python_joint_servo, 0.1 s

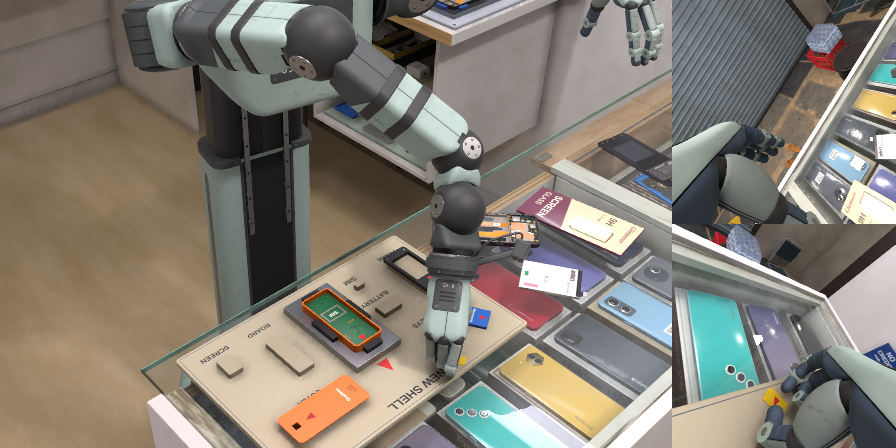R joints 109 -19 30 66 57 -11 42, 603 -52 5, 6 5 -100, 70 -71 1, 8, tips 14 25 90, 15 54 91, 5 36 62, -8 34 55. L joints 161 51 54 110 76 -17 -36, 462 282 317, 0 0 -100, -100 0 0, 81, tips 13 10 103, 18 -89 104, 3 -89 105, -11 -90 102. Torso joints 757. Base. Camera 1192 -572 818, -69 40 -61, 50 87 0
right.servo_j([1.911, -0.335, 0.522, 1.146, 0.994, -0.195, 0.740])
right.gripper.move(0.008)
right.move_thumb(0.014, 0.025, 0.090)
right.move_index(0.015, 0.054, 0.091)
right.move_middle(0.005, 0.036, 0.062)
right.move_ring(-0.008, 0.034, 0.055)
left.servo_j([2.818, 0.891, 0.944, 1.912, 1.318, -0.297, -0.629])
left.gripper.move(0.081)
left.move_thumb(0.013, 0.010, 0.103)
left.move_index(0.018, -0.089, 0.104)
left.move_middle(0.003, -0.089, 0.105)
left.move_ring(-0.011, -0.090, 0.102)
torso.move(0.757)
base.move(0.000, 0.000, 0.000)

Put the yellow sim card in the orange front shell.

right.servo_j([1.907, -0.335, 0.520, 1.143, 0.992, -0.196, 0.739])
right.gripper.move(0.004)
right.move_thumb(0.014, 0.027, 0.090)
right.move_index(0.015, 0.050, 0.092)
right.move_middle(0.006, 0.036, 0.063)
right.move_ring(-0.008, 0.034, 0.056)
left.servo_j([2.817, 0.889, 0.944, 1.910, 1.318, -0.297, -0.629])
